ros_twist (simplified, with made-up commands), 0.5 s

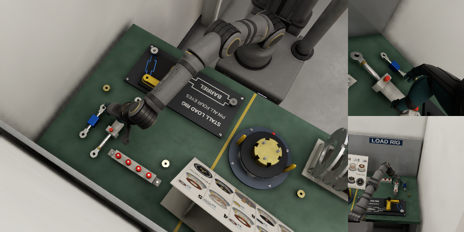R 575 -265 68, 0 0 -100, -7 -100 0, 57, tips 13 4 104, 18 74 105, 3 74 105. Base. Camera 789 38 1066, -30 -14 -94, -53 85 4

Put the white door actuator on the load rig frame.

twist: {linear: {x: -0.001, y: 0.001, z: -0.087}, angular: {x: 0.00, y: 0.00, z: 0.02}}
gripper: {position: 0.040}
thumb: {thumb_x: 0.000, thumb_y: 0.018, thumb_z: 0.000}
index: {index_x: 0.000, index_y: -0.018, index_z: 0.000}
middle: {middle_x: 0.000, middle_y: -0.019, middle_z: 0.000}
cmd_vel: {linear: {x: 0.000, y: 0.000}, angular: {z: 0.000}}
